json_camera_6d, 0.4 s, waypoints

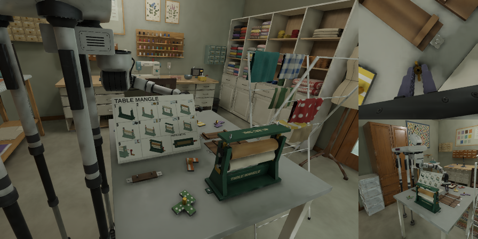R 99 68 1086, 31 91 27, -30 36 -88, 16. Base. Camera 500, 6 -92 -39
{"arm": {"position": [0.099, 0.068, 1.086], "rotation": [0.902, -0.190, -0.388, -0.303, 0.362, -0.882], "gripper": 0.016}, "base": [0.000, 0.000, 0.000]}

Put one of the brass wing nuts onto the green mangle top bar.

{"arm": {"position": [0.104, -0.074, 1.049], "rotation": [0.829, -0.160, -0.535, -0.501, 0.214, -0.839], "gripper": 0.000}, "base": [0.000, 0.000, 0.000]}
